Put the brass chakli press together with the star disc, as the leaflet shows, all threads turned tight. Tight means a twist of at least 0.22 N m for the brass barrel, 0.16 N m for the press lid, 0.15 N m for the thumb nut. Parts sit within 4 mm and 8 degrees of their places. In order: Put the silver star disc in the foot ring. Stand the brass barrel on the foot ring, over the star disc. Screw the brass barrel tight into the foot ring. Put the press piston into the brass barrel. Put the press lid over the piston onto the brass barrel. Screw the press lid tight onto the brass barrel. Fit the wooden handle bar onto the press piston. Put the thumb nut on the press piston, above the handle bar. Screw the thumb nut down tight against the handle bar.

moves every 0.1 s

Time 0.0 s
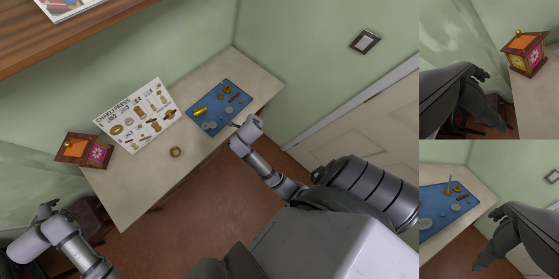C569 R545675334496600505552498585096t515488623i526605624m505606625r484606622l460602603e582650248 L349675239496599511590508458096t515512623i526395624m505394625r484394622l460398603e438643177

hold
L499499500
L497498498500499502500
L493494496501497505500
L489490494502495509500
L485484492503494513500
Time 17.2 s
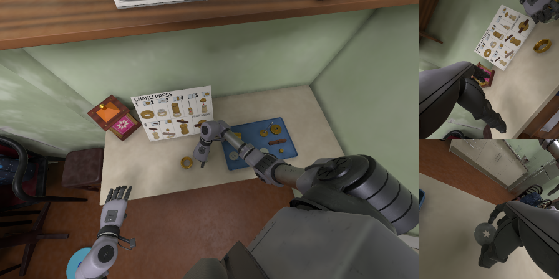C568 R489717302490599507469504405031t515515611i524577611m505544565r488542558l472539553e557652275 L411681242470591528494527404096t515512623i526395624m505394625r484394622l460398603e458643136

R448506491496499496500
R454506493496498495500
R461506494497498495500
R473509496498499496500
R486511497499499497500
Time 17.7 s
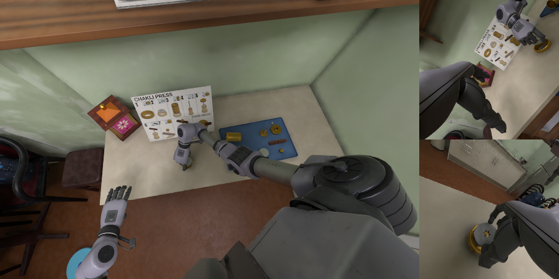C568 R467721297499600501472500404031t515515611i524577611m505544565r488542558l472539553e531643282 L411681242470591528494527404096t515512623i526395624m505394625r484394622l460398603e458643135

R497509499
hold
hold
hold
hold
R500501500498506498500t502506499i500494498
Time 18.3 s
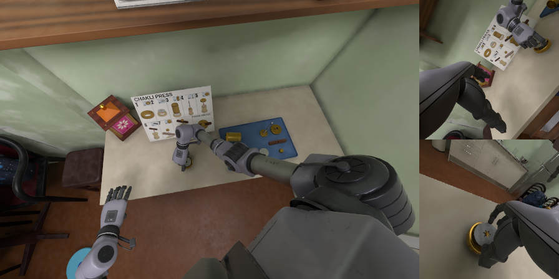C568 R466723297500600500472500404031t515515611i524577611m505544565r488542558l472539553e529641284 L411681242471591528494527404096t515512623i526395624m505394625r484394622l460398603e458643136

R499501501497513495500t502514497i499487495m500500501r500500501
R499501502497516494500t502523494i498479491
R500501502498516494500t502525493i498477490m500500499r500501499l500500499
R500501501497516494500t503525493r500501498
R500501501497516494500l500501499
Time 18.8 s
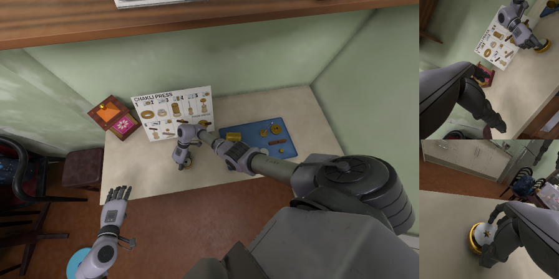C568 R466724297510599494447500415031t514515611i524577611m505544564r488543557l472539552e529641285 L411681242471591528494527404096t515512623i526395624m505394625r484394622l460398603e458643136

R500501502498515494500m500501499l500501499
R500501502498514494500r500500499
R500501501498511496500
R499501501499508498500
R500502500499505498500
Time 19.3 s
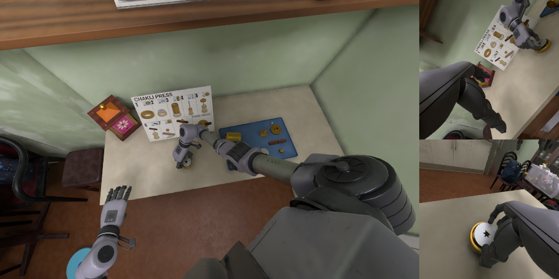C568 R466724298516598487429503430031t514515611i524577611m505545563r488543556l472540551e531642284 L411681242471591528494527404096t515512623i526395624m505394625r484394622l460398603e458643135

R500504500
R499504500
R499504500
hold
Rt504519495i499482493
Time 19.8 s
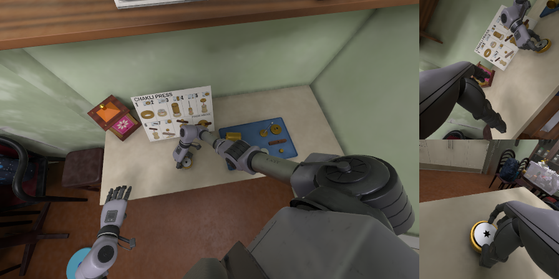C568 R466726298517597486428503431031t514515611i524577611m505545563r488543556l472540551e530641286 L411681242471591528494527404096t515512623i526395624m505394625r484394622l460398603e458643136

R500499500t501507499i499494498
R500498500t500500501i500500501
Rt499499501i500501501
R501498500t499498502i500502502
R502488501t500497503i500503504m500499502r500499502l500499501
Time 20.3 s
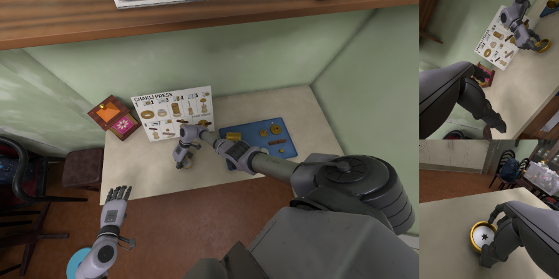C568 R466725298517598486428503431032t514515612i524578612m505545563r488543556l472540551e530641285 L411681242471591528494527404096t515512623i526395624m505394625r484394622l460398603e458643136

R505478502i500503503m500499505r500499505l500499504
R510473505t501498501i500502502m500498507r500499505l501497506
R514475507m500499507r500499505l501498506
R514481507t501499500i500501500m500500506r500499505l500499504
R511486505m500500504r500499505l500500503
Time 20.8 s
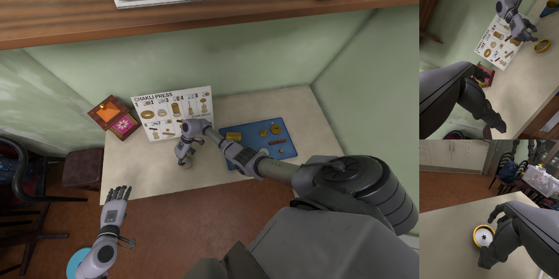C568 R471713301517598487428503431036t515512614i524581616m505543572r489541563l473537558e539646281 L411681242471591528494527404096t515512623i526395624m505394625r484394622l460398603e458643136

R506492502
hold
hold
hold
Lm500501500
Lm500515500r501508501l500501501
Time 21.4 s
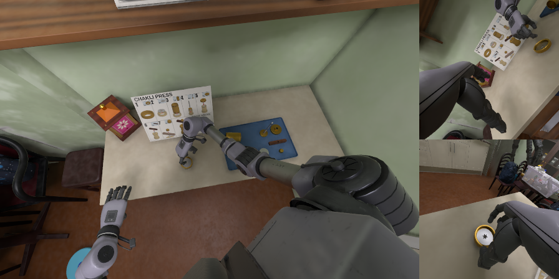C568 R473711301517598486428503431036t515511614i524582615m505543574r489540566l473538560e541647281 L411681242471591528494527404096t515512623i526395624m505394625r484394622l460398603e458643136

Lm500547485r503538496l504520506
Li500501500m500556465r505563470l511551498
Lm500543453r504554450l512562471
Lm500519463r502529453l508542452
Lr500505472l503516461
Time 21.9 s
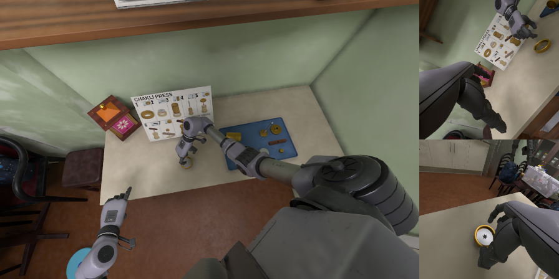C568 R473711301517598486428503431036t515511614i524582615m505543574r489540566l473538560e541647281 L411681242471591528494527404071t515512623i526396624m505456578r489460573l473464571e458643136

hold
Lr500499495l500500495
Rt500499501i500501502m500500501 Lr500500498l500499497
Rt500495505i500507506m500501512
Rt500487509i501515509m500511532
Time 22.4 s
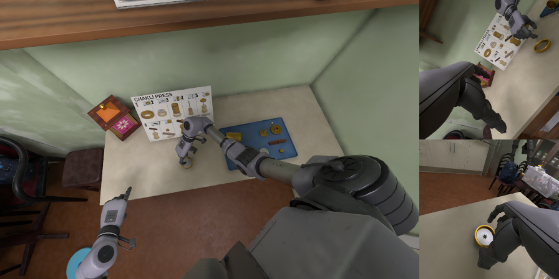C568 R473711301517598486428503431042t515508617i524587620m505543581r489540566l473538560e541647281 L411681242471591528494527404071t515512623i526396624m505457575r489460566l473463560e458643136

Rt500482508i501517508m500540547
Rt500482504i501513504m500559538
Rm500546519
Ri500504499m500526502
Rm500511500
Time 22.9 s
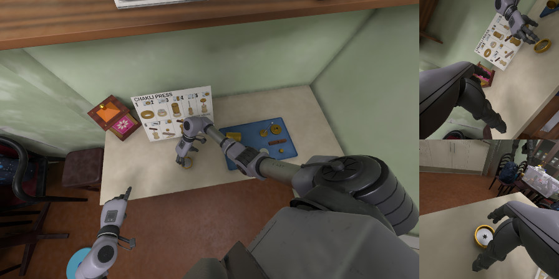C568 R473711301517598486428503431096t515488623i526603625m505601625r489540566l473538560e541647281 L411681242471591528494527404071t515512623i526396624m505457575r489460566l473463560e458643136

Rm500507500
hold
R503500502501500502500t500508502i500496501m500496500 L503502504500498498500t500497501i499507501
R509498505505498507500t500510502i499492501m500491500 L511507512501494493500t500495501i499508501
R516497507508495511500t500509501i499489501m500489500 L519512521501491488500
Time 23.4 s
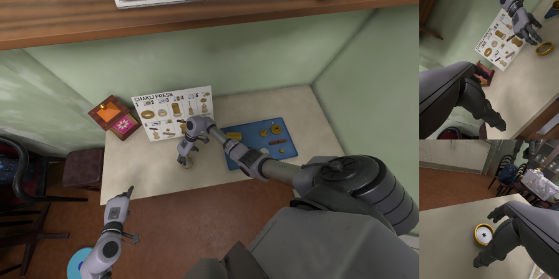C568 R475711303511599491429501429089t515496625i525599626m505600626r489540566l473538560e544648280 L414683246476593527502529404064t515509624i525403625m505457575r489460566l473463560e461645138

R521497508510492513500t500505500i499493500m500490500 L524515526502489486500t500496500
R523496511511491513500t500503500i500496500m500496500 L525517528503488486500t500498501i500502501
R527496513511490512500t500504500i500497500m500497500 L527519529503488486500t500497500i500500501
R530497515511489511500t500507501m500497500l500500499 L528521531504488486500i500499500
R533497518512488509500t500499500i500501500m500499500l500501500 L529523532504488485500i500500499
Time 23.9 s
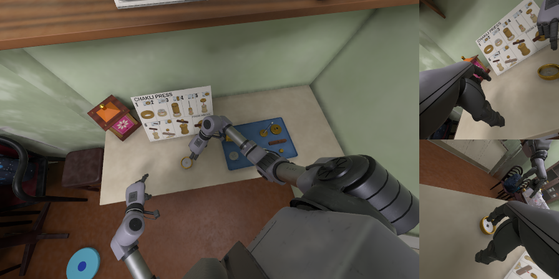C568 R488709310487599511443502418074t515503625i525592626m505591626r489540566l473538559e562652277 L429694262495595530531530410059t515504624i525404626m505457575r489460566l473463560e477654156

R537497520511487506500t500499500i500501500l500500501 L528525531503489484500
R541497523510485502500t500510500i500494500m500495499r500500499l500500499 L527525530502491484500
R544498526509484498500t501523499i499488500m500489499r500500497l500500497 L525525528502493483500
R545500527505484495500t500498500i500501500m500501500r500499500l500499500 L523525526501495482500
R545502528501484493500t500494499i500502499m500502500r500500501l500500501 L521524524500497482500
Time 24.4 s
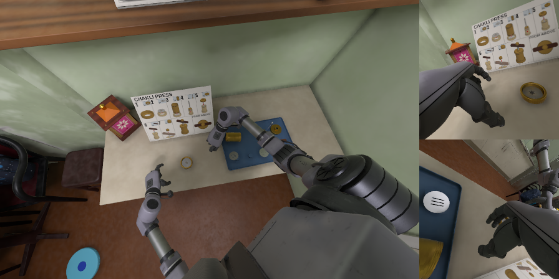C568 R511708324483596521470515406061t515512625i524588626m505587625r489540565l473537558e579647284 L444708278521592534551519416058t515504624i525404625m505457575r489460566l473463560e487656173

R545504529498483494500t500486499i501506499m500507500r500500502 L518522523500499482500
R543505528494484496500i500502500 L516522521500500481500
R537505523492486499500t500497500 L515521519500501481500
R528504518492488502500 L513519516500501482500
R520504513492491503500 L511517514500502483500
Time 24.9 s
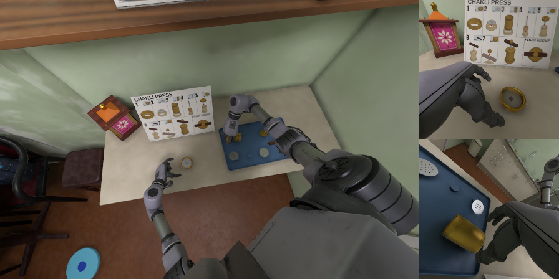C568 R531710337481598505496504400075t515502624i525592626m505591625r489540566l473538559e580640298 L453718288552579534554501416058t515504624i525404625m505457575r489460566l473463560e481655187

R511502508494495502500 L509514512500503485500
R505501503 L506510509499503488500
R501500500500499500500 L504506505499502492500
R500501499
L500501500
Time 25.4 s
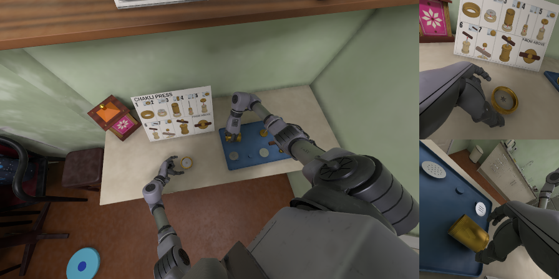C568 R533710338479598500500500400074t515502624i525592626m505591625r489540566l473538559e578638301 L456722292565569531550492414058t515504624i525404625m505457575r489460566l473463560e474652195

hold
hold
hold
R498509500
R496518499
R495519499
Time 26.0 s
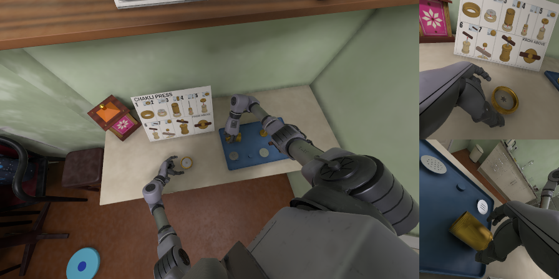C568 R531715338479598500500500400074t515502624i525591626m505591625r489540566l473538559e575638301 L456722292565570531550492414058t515504624i525404625m505457575r489460566l473463560e474652195

R496516500
R498513501
R498511500
R498507500
R499502500500500500500
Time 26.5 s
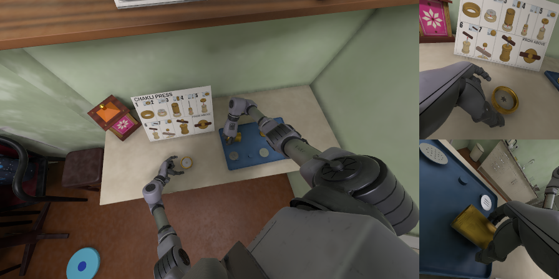C568 R530721338479598500500500400074t515502624i525591626m505591625r489540566l473538559e570638302 L456722292565570531550492414058t515504624i525404625m505457575r489460566l473463560e474652195

hold
R501500500t500501500m500498501
Rt500505500i500496500m500494501
Rt500508500i499493500m500491500
Rt500511500i499490500m500489500
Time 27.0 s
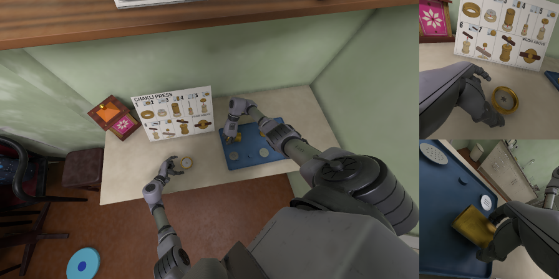C568 R530721338479598500500500400063t515508625i524586626m505584625r489540566l473538559e570638302 L456722292565570531550492414058t515504624i525404625m505457575r489460566l473463560e474652195

Rt500511500i499489500m500495500
Rt500504500i500495500m500499500
Rt500499500i500501500m500499500
Rt500505500i500498500m500495499r500500499l500500499
Rt501511499i500495499m500493498r500500497l500500497
Rt501515498i500493499m500492498
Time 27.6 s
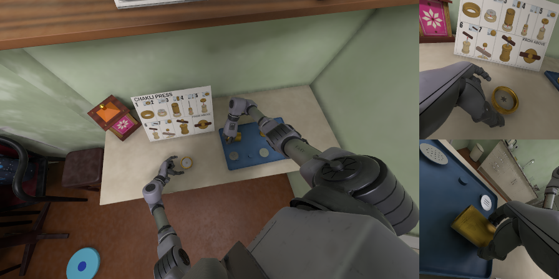C568 R530721338479598500500500400055t515511625i524581625m505581625r489540564l473538557e570638302 L456722292565570531550492414058t515504624i525404625m505457575r489460566l473463560e474652195

Rr500500497
Rt501516498i499493499m500491499r500500497l500500498
Rl500500498
Rr500500497l500500498
Rr500501497l500501498
hold
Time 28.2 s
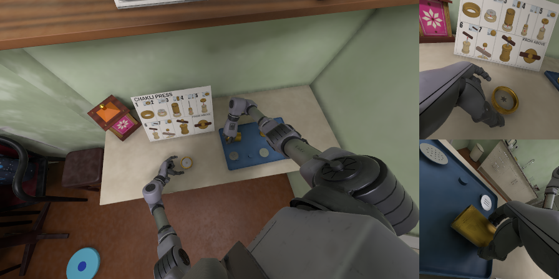C568 R530721338479598500500500400054t515512624i524581625m505580625r489540559l473538554e570638302 L456722292565570531550492414058t515504624i525404625m505457575r489460566l473463560e474652195

Rr500501497l500501498
R501498500
R505491500500500498500
R510483500500500495500r500501499l500501498
R515480501500500494500
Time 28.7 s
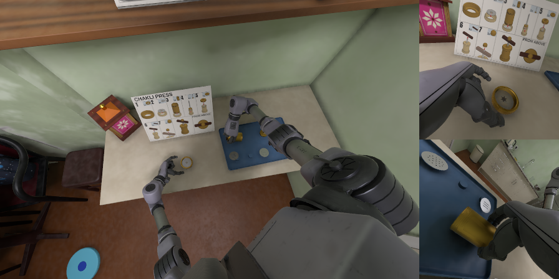C568 R533718337483598500500500400054t515512624i524581625m505580625r488542556l472539552e573638301 L456722292565570531550492414058t515504624i525404625m505457575r489460566l473463560e474652195

R518480501500500494500
R521482500500500494500
R522485500499500494500
R524490500499500494500
R526494500500500494500
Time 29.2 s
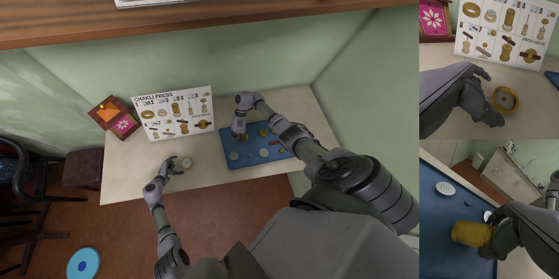C568 R544709338493600500500500400052t515513624i523579625m505581625r488542556l472540551e583637301 L456722292565570531550492414058t515504624i525404625m505457575r489460566l473463560e474652195

R528498499500500494500
R527502499500500495500
R524504499i500497500r500501500
R519506500t501511499i500498500m500493499
R511505500t500503500i500499500m500497500r500500499
